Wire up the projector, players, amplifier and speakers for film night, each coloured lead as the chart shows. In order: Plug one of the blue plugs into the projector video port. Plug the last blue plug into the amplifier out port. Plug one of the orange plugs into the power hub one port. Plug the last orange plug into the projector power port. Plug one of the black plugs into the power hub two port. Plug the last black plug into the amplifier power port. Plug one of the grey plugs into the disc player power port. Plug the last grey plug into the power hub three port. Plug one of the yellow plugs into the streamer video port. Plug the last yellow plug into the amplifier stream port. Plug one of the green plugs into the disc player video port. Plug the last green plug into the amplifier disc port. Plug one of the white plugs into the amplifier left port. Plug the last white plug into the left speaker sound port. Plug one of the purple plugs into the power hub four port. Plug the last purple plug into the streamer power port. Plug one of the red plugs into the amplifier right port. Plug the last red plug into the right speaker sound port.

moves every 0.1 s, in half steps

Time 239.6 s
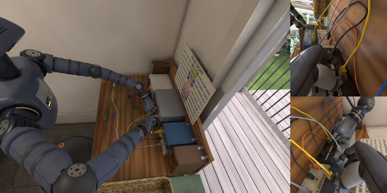C547 R530682352564576511487496599016t515525624i515569626m507544574r490540566l478539560e470602265 L536706396562578500496504600009t519469624i515435627m507455562r490457556l478458551e432654438

Lt498507501i500494499m500501505r500500503l501502502
Lt497504500i500496499m500502507r500501504l500501503
Lt497502500i501499499m500501504r500502507l501502506
Li500501500m500502504r500501504l500501503
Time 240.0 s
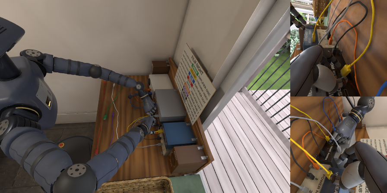C547 R530682352564576511487496599016t515525624i515569626m507544574r490540566l478539560e470602265 L536706396562578500496504600016t517474624i515430625m507456568r490459560l478460554e432654438

Lt498501500m500501504r500500504l501502503
Lm500501504r500500502l501501503
Li500501500r500500502
L494500499500498500500t500496501i501506500m500499503r500501502
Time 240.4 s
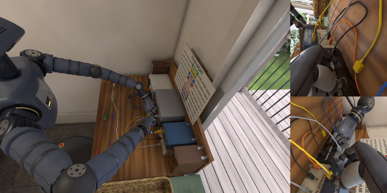C547 R530682352564576511487496599016t515525624i515569626m507544574r490540566l478539560e470602265 L536706396562578500496504600015t515475624i515431626m507458572r490459564l479461559e432654438

L483500498500496500500i500506500
L470500498500494500500t500496500i500505500
L460504498502490499500t500497499i500504499e475494556
L455510498502488499500t500498500i500501500l500500501e476488557
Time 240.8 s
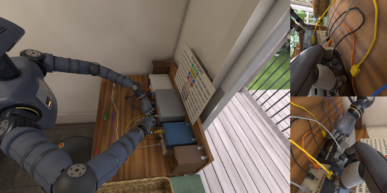C547 R530682352564576511487496599016t515525624i515569626m507544574r490540566l478539560e470602265 L530707396563578504491503600008t515470624i515437626m507457574r490460566l479461559e428654447

Re500502500 L456518499500486500500
L463526499500488500500
L479528499
L490528500500498500500
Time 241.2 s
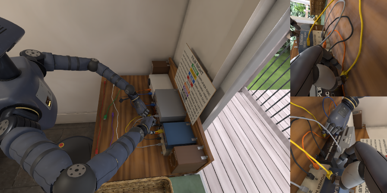C547 R530682352564576511487496599016t515525624i515569626m507544574r490540566l478539560e470603265 L523712396562578509483502599007t515469625i515437626m507457574r490460566l479461560e425653454

L498520501
L501512502
hold
L500506500t501500500
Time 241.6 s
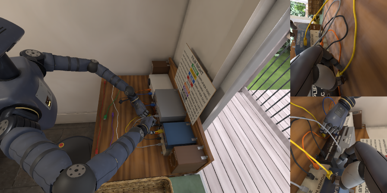C547 R530682352564576511487496599016t515525624i515569626m507544574r490540566l478539560e470603265 L522714396563577509482502598007t514469624i515437626m507457574r490460566l479461560e424654453

hold
Lt502500500
Lt502495500i501506500
hold
Lt501494500i501507500
Lt501494500i501508499
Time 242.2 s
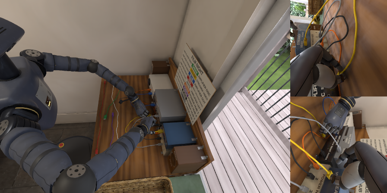C547 R530682352564576511487496599016t515525624i515569626m507544574r490540566l478539560e470603265 L523714396563577509483503598000t514464625i515441627m507457574r490460566l479461560e424655453

L500506503i501509499
Lt500494500
Lt501497499i501506498
Lt502488496i503514495m500500498r500500499l500499498
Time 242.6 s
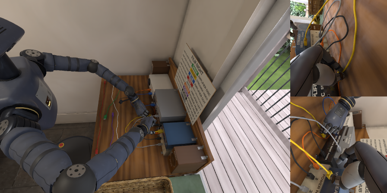C547 R530682352564576511487496599016t515525624i515569626m507544574r490540566l478539560e470603265 L523714396563577509483503598000t514462625i516446626m507457574r490460566l479461560e424655453

Lt503482493i504520492m500500497r500500497l501500497
Lt503479492i504520491m500500497l501500497
Lt502480493i503518493m500500497r500500497l501500497
Lt502486495i502513495m500500497r500500497
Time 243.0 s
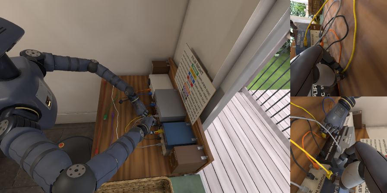C547 R530682352564576511487496599016t515525624i515569626m507544574r490540566l478539560e470603265 L523714396563577509483503598000t514460625i517446626m507457570r490460562l479461556e424655453

Lt502485495i502515494m500500497l500500498
L498506501t502485495i502517494m500500497r500499497l500499498
Lt503483494i503518493m500500497
hold
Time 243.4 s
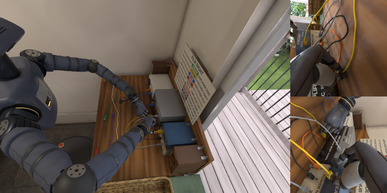C547 R530682352564576511487496599016t515525624i515569626m507544574r490540566l478539560e470603265 L523714396563577509483503598000t514461625i516447626m507457567r490459559l479460554e424655453

Lt502487496i502514495m500499498r500499498l500499499
Lt502490497i502511496m500499500r500499499
Lm500500501r500499501l500500501
hold
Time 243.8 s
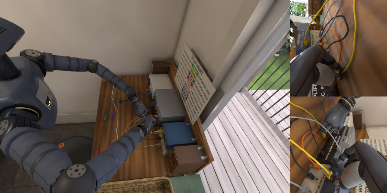C547 R530682352564576511487496599016t515525624i515569626m507544574r490540566l478539560e470603265 L523714396563577509483503598000t514461625i516446626m507456566r490458559l479459554e424655453

L501500502m500500502r500500502
L500494500
L502486499l500500501
L503478498
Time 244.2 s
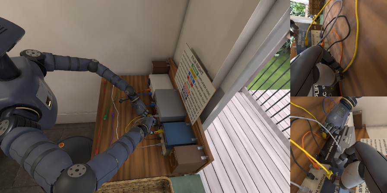C547 R530682352564576511487496599016t515525624i515569626m507544574r490540566l478539560e470603265 L523712396562578509483502598000t514461625i516446626m507456568r490459560l478460555e424654453

L508474497500504500500m500500499r499500499l500500499
L509474495500506500500m500500498r499500498
L511480494500508500500
L512488496500508500500m500500498r500499499l500499499
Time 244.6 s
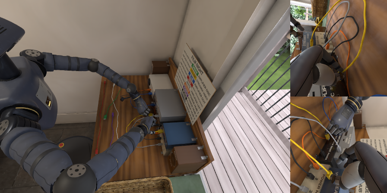C547 R530682352564576511487496599016t515525624i515569626m507544574r490540566l478539560e470603265 L525707395563578506487502599000t514461625i516446626m507456566r490459559l478460554e426652453

L509494498
L504498499
L503498500499500498500
hold
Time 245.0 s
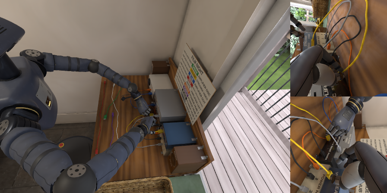C547 R530682352564576511487496599016t515525624i515569626m507544574r490540566l478539560e470603265 L526707394563577505489503599000t514461625i516446626m507456565r490458558l478459553e426653451

hold
hold
L505498503490494497500
L509498505480488498500
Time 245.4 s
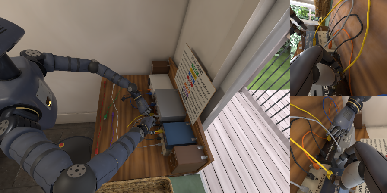C547 R530682352564576511487496599016t515525624i515569626m507544574r490540566l478539560e470603265 L527707395564577503486508599000t514461625i516446626m507456565r490458558l478459553e426654451

L509500505
L510498503494496499500
L507498499
hold
